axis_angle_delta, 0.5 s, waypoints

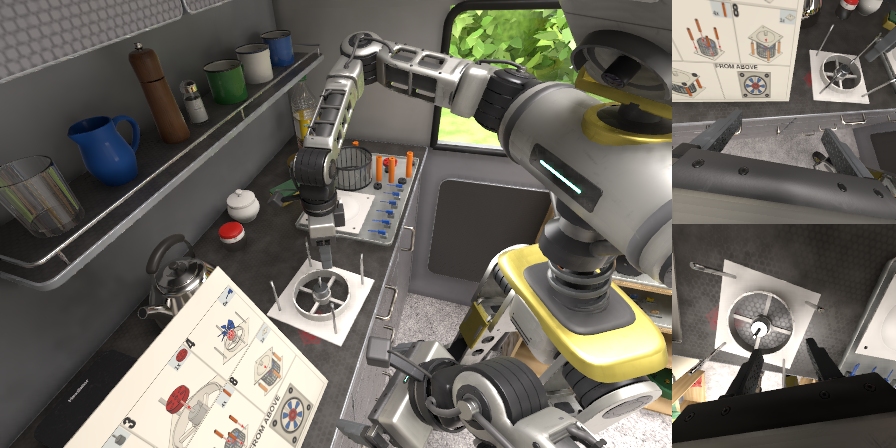R 402 -206 966, 0 0 -100, -11 -99 0, 60. L 390 106 1002, 43 -47 -77, -74 -67 0, 110. Base. Camera 441 306 1491, -10 -74 -66, -98 20 -8

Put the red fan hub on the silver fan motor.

right position: -10.2 -15.6 0.5; rotation: 0.00 0.00 1.00 13.6
left position: 0.0 0.0 0.0
base: 0.0 0.0 0.0
